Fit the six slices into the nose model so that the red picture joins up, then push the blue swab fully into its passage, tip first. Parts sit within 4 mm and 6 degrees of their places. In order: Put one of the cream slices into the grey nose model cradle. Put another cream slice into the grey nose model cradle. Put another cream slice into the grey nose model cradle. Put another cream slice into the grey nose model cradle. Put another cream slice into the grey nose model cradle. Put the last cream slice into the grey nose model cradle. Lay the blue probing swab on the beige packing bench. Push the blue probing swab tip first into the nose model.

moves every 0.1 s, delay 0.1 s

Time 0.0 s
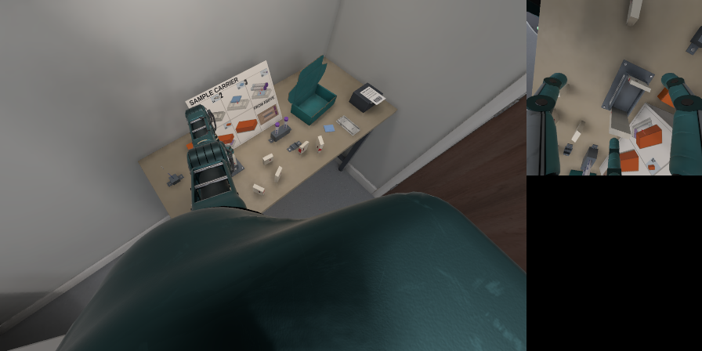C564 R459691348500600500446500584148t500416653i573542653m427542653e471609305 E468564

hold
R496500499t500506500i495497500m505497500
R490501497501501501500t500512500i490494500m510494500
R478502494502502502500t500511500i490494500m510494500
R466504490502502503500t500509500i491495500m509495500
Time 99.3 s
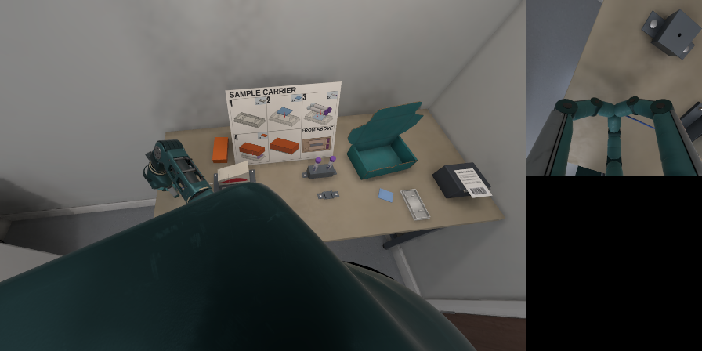C560 R419679334500600500599500513000t500493637i507504637m492504637e477619284 E564560

R504494506
R502497503
hold
hold
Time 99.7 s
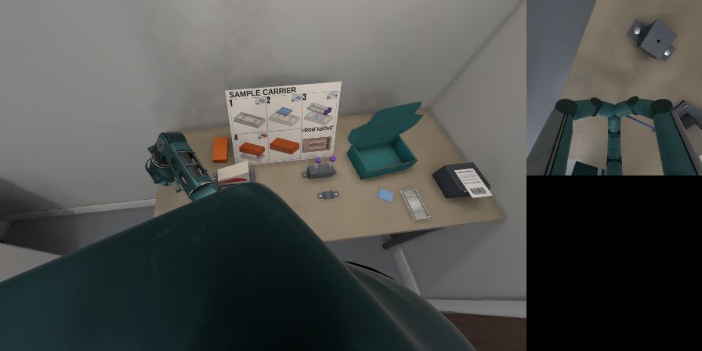C560 R421677337500600500599500513000t500493637i507504637m492504637e477618285 E564560

R501500500
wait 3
R501500500500501500500
R503500500500502501500
R505501501500502501500
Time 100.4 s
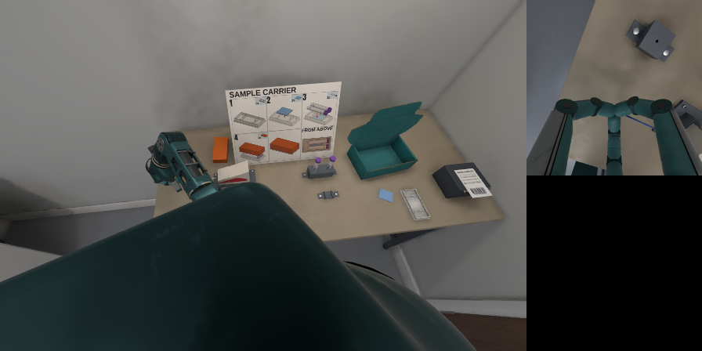C560 R421677337500600500599500512000t500493637i507504637m492504637e478619285 E564560

R506501501500502501500
R506500501
R506500500
R504500500
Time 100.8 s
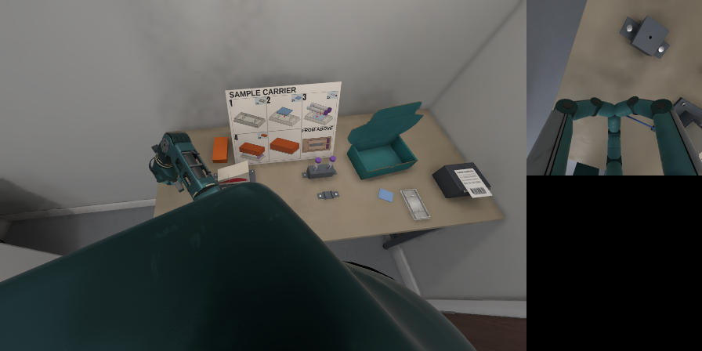C560 R423677337499600500600501510000t500493637i507504637m492504637e479621284 E564560

R503500500
R502500500
hold
hold
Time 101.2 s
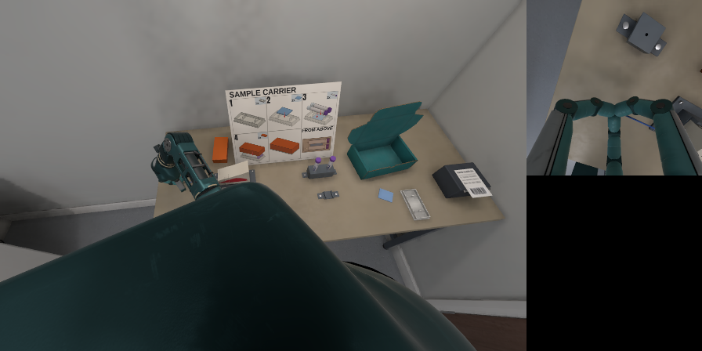C560 R424677337499600500600501510000t500493637i507504637m492504637e480621284 E564560

R503500500
R507500501
R513500502
R516500502
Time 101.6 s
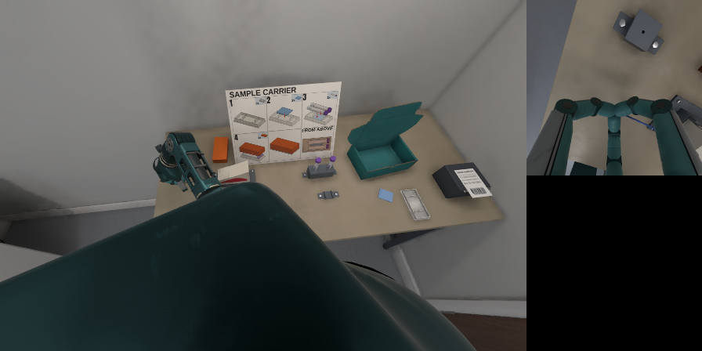C560 R427677338499600500600501510000t500493637i507504637m492504637e482623284 E564560

R518500501
R518500502
R518500502
R518499503
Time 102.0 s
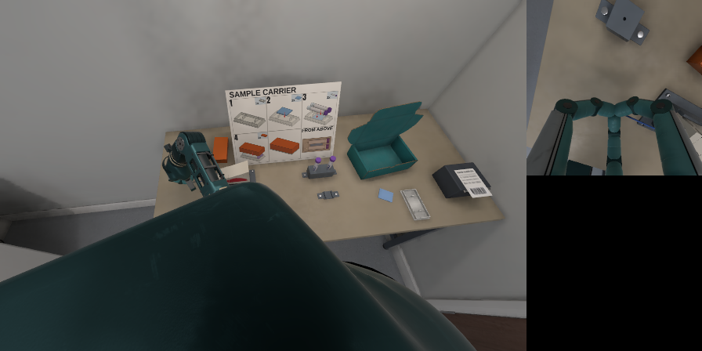C560 R435677339499600500600501510000t500493637i507504637m492504637e486625283 E564560

R519500502
R518500502
R518500502
R518500502
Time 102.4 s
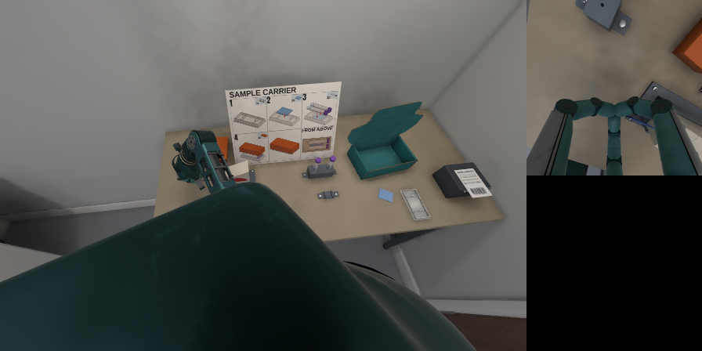C560 R442677340499600500600501510000t500493637i507504637m492504637e490628282 E564560

R517500502
R514500501
R510500501
R507500501
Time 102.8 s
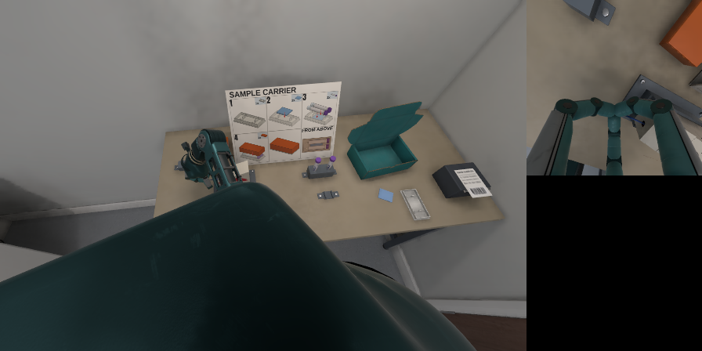C560 R448677340499600500600501510000t500493637i507504637m492504637e493629282 E564560

R504500501
R502500500
R501500500
R501500500
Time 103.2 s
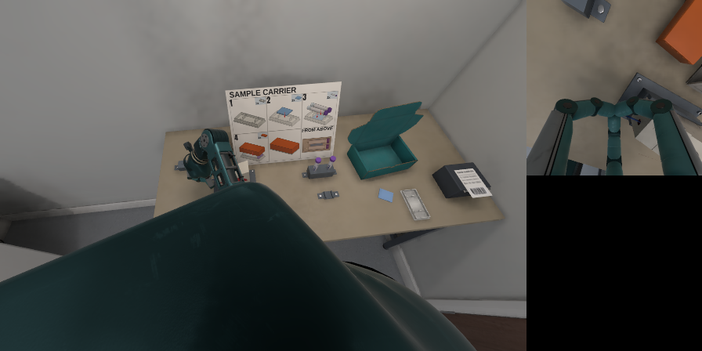C560 R449677341499600500600501510000t500493637i507504637m492504637e494629282 E564560

hold
hold
Rt500502498i497498498m503498498
Rt500500499i499500500m501500500
Rt500494500i504503500m496503500
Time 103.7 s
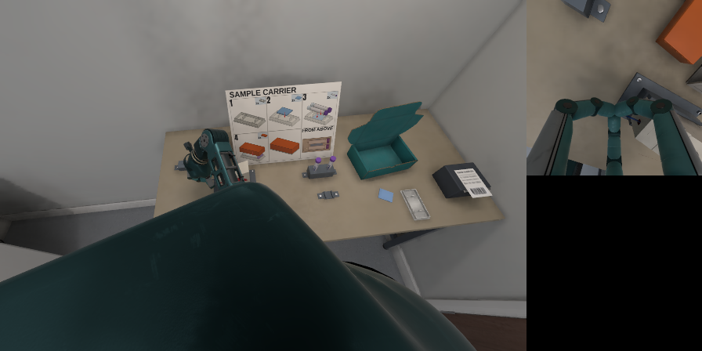C560 R450677341499600500600501510000t500493637i507504637m492504637e494629282 E564560

Rt500490499i509505499m491505499
Rm493504499
Rm495503500
Rt500498500
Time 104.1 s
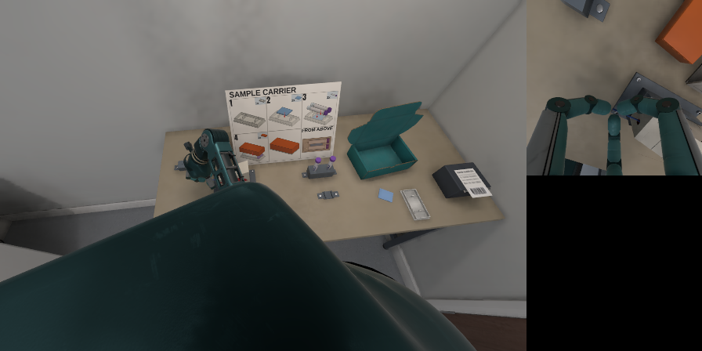C560 R450677341499600500600501510017t500483636i514508636m486508636e494629282 E564560

hold
R499498500
R498496500
R495489497t500494500i505503500m495503500
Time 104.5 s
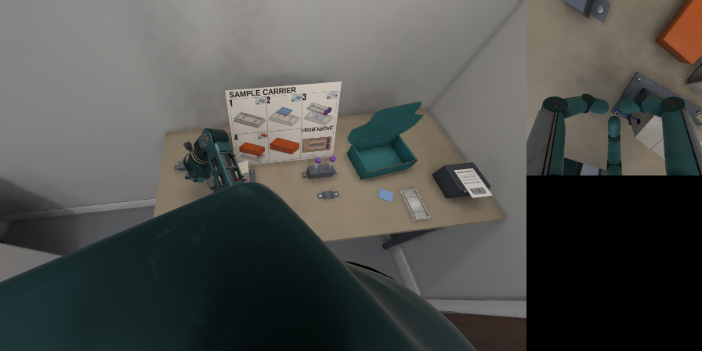C560 R449677341499600500600501510019t500482636i516509636m485509636e494629282 E564560

R492481493t500488501i509505500m490506500
R488472486t500488501i510506500m490506500
R486466480
R487468480t500498499
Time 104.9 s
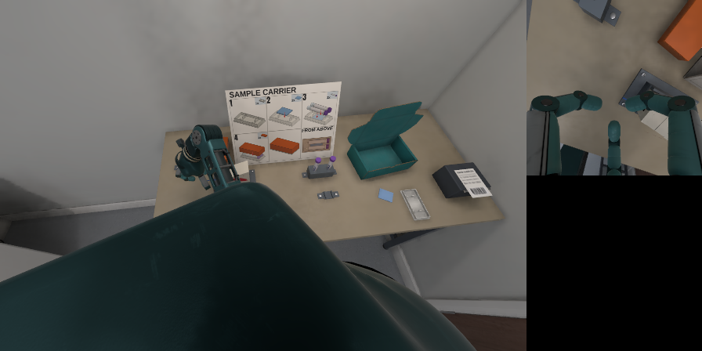C560 R445668337499600501600501510040t500471637i524514636m476514636e492629281 E564560

R491477485
R495486491
R498493496
R499497499
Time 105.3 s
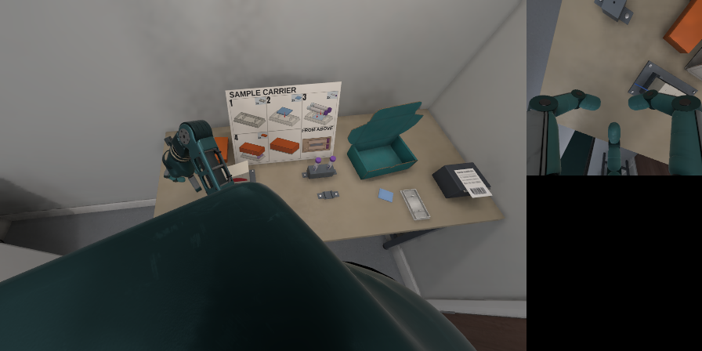C560 R442659331499600501600501510044t500470636i526515636m474515637e489629280 E564560

hold
hold
R500500499
hold
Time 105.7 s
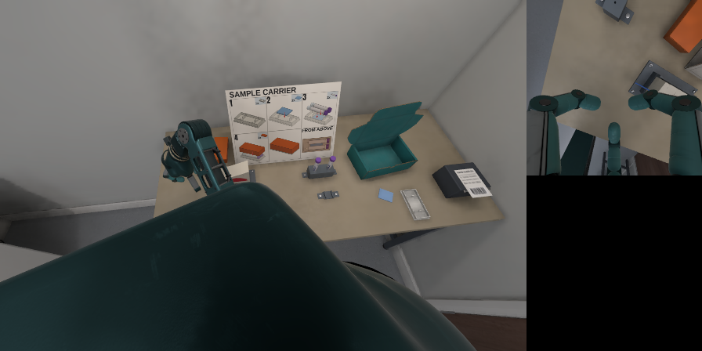C560 R442659331499600500600501510044t500470636i526515636m474515637e489629280 E564560

hold
hold
hold
hold
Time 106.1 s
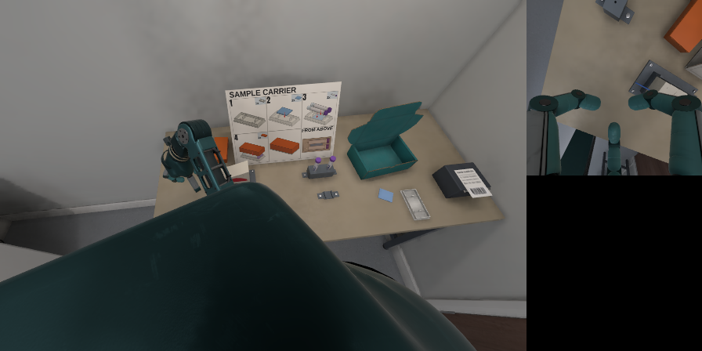C560 R442659331499600500600501510044t500470636i526515636m474515637e489629280 E564560

done
